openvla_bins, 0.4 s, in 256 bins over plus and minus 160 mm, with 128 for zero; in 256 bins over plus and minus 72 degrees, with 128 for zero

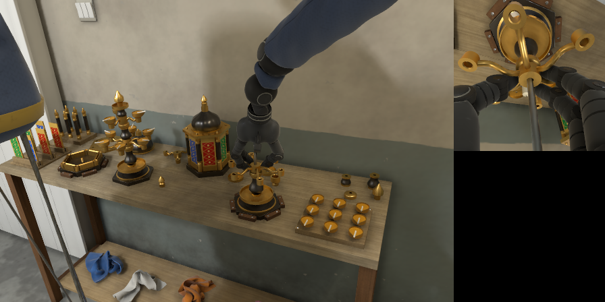R 83 34 1060, 1 67 74, -99 -10 11, 25, tips 0 -27 176, 15 24 178, -15 18 178. Camera 643, -6 -90 -44

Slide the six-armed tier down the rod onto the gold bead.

128 128 128 128 128 128 57 128 121 129 128 135 129 128 135 129
